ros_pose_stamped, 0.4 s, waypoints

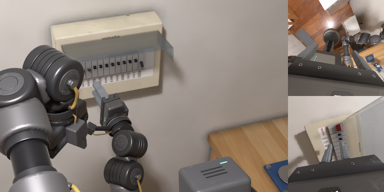R 574 -482 1348, 81 -56 17, -14 10 98, 23. L 383 -57 1554, 0 0 -100, 0 -100 0, 110. Camera -3 425 2225, 33 -69 -64, -89 -45 3
right_pose: {position: {x: 0.5736, y: -0.4823, z: 1.3483}, orientation: {x: 0.569, y: 0.299, z: 0.357, w: 0.678}}
right_gripper: {position: 0.0231}
left_pose: {position: {x: 0.3833, y: -0.0572, z: 1.5537}, orientation: {x: 1.000, y: 0.000, z: -0.001, w: 0.000}}
left_gripper: {position: 0.1100}

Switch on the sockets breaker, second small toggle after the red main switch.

right_pose: {position: {x: 0.5219, y: -0.4490, z: 1.3288}, orientation: {x: 0.547, y: 0.287, z: 0.367, w: 0.696}}
right_gripper: {position: 0.0919}
left_pose: {position: {x: 0.3827, y: -0.0577, z: 1.5539}, orientation: {x: 1.000, y: 0.001, z: 0.000, w: 0.000}}
